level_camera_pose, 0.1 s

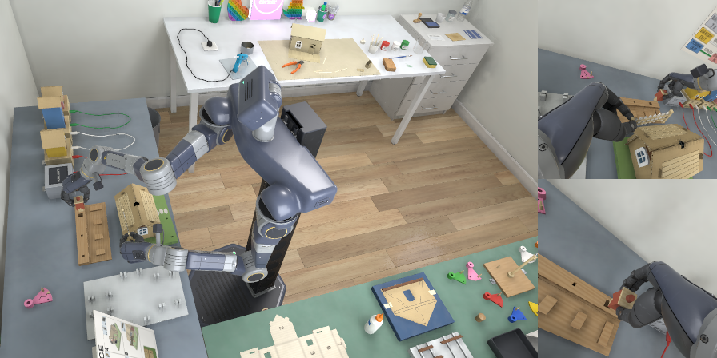R -502 1297 942, 0 100 0, -94 0 -34, 24, tips 15 26 124, 24 64 126, 7 66 125, -10 41 60, -21 40 55. L -273 1232 771, -33 49 81, 91 -7 41, 0, tips 16 -38 124, 17 -55 125, 6 -45 66, -10 -41 59, -22 -40 53. Base. Camera 2147, 13 74 66, 99 -17 0
R375824486500600500406500466024t500500500i500500500m500500500r500500500l500500500 L432808443467549581591493541000t500500500i500500500m500500500r500500500l500500500 B500500500

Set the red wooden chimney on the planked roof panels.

R381822485501600500407501464010t501507499i499495499m499498499r500501499l500501499 L444806447466545582590492542000t501494498i501506498
